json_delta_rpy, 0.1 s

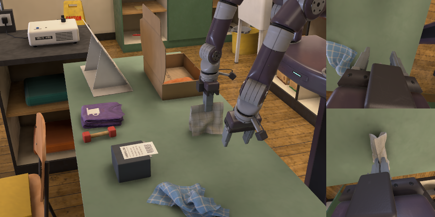R 426 -71 103, 0 -1 -100, 1 -100 1, 6. L 443 232 142, 1 -37 -93, -100 1 -1, 60. Base. Camera 917 1208 815, -21 -86 -47, -97 24 -1

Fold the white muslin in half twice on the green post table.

{"right": {"position": {"x": 0.4, "y": -5.6, "z": -4.4}, "grip": 0.04}}
